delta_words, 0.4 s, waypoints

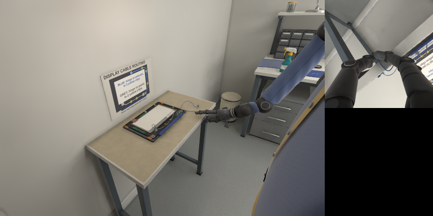R 265 679 928, -69 55 47, -71 -63 -31, 40, tips 0 -16 179, 15 -3 166, -15 97 175. Base. Camera 1468, -3 52 85, 100 5 0

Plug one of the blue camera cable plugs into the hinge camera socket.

R right 0 close 15t500507498i500497502m500500500 B500500500
